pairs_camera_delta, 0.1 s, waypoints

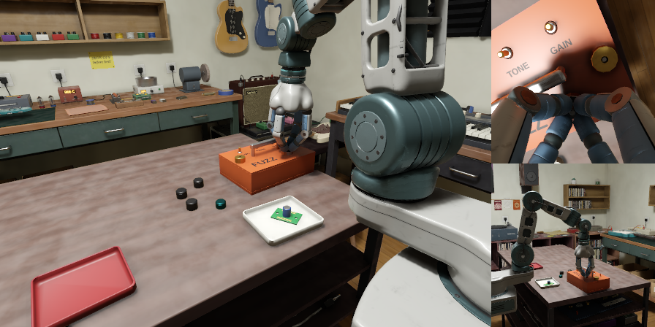R 110 -52 733, -1 89 45, 79 28 -54, 9, tips 0 -14 157, 14 0 157, 0 14 157, -14 0 158. Base. Camera 1222, -3 -91 -41

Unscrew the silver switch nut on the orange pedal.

position x=+0 y=+6 z=+3 rotation rx=-0.1 ry=+5.0 rz=+2.7 grip=-1 thumb thumb_x=+0 thumb_y=+0 thumb_z=+0 index index_x=+1 index_y=+0 index_z=+1 middle middle_x=+0 middle_y=+0 middle_z=+0 ring ring_x=+0 ring_y=+0 ring_z=+0
